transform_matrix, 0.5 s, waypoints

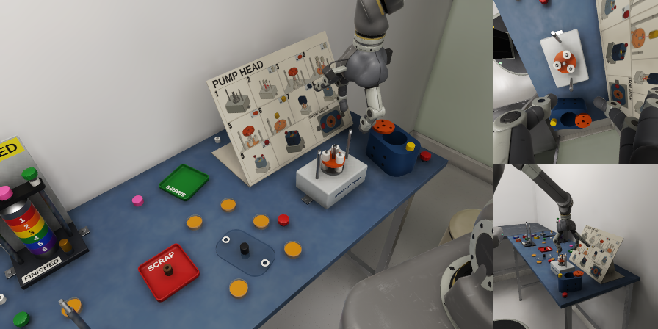R 567 -149 193, 4 0 -100, 100 -2 4, 66, tips 0 -46 175, 30 124 158, 0 44 178, -30 125 157. Base. Camera -13 329 703, 70 -23 -68, -37 -92 -7
matrix: 0.025 0.999 0.044 0.567 1.000 -0.025 -0.001 -0.149 0.000 0.044 -0.999 0.193; gripper: 0.066; thumb: 0.000 -0.046 0.175; index: 0.030 0.124 0.158; middle: 0.000 0.044 0.178; ring: -0.030 0.125 0.157
base: 0.000 0.000 0.000

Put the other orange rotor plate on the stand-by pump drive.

matrix: -0.034 0.999 0.035 0.601 0.999 0.034 -0.004 -0.285 -0.005 0.034 -0.999 0.134; gripper: 0.069; thumb: 0.000 -0.047 0.175; index: 0.030 0.125 0.156; middle: 0.000 0.045 0.178
